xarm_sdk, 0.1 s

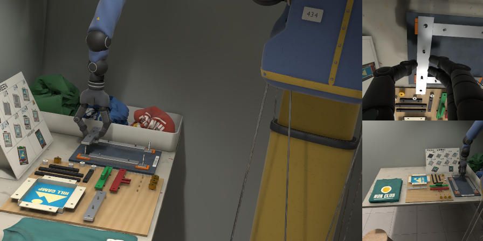R 171 -791 83, 0 2 -100, -30 95 2, 24, tips 0 -23 175, 15 23 177, -15 23 178. Camera 2032 233 803, -90 -33 -28, -38 91 15
arm.set_servo_cartesian([171.2, -791.1, 82.8, 178.8, 0.1, -162.5])
arm.set_gripper_position(134)
arm.move_thumb(0.0, -23.4, 175.5)
arm.move_index(15.2, 23.1, 177.5)
arm.move_middle(-15.2, 23.0, 177.5)

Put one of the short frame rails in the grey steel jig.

arm.set_servo_cartesian([171.6, -791.3, 80.2, 178.8, 0.1, -162.5])
arm.set_gripper_position(51)
arm.move_thumb(0.0, -2.4, 166.5)
arm.move_index(15.2, 5.2, 171.4)
arm.move_middle(-15.2, 5.1, 171.4)
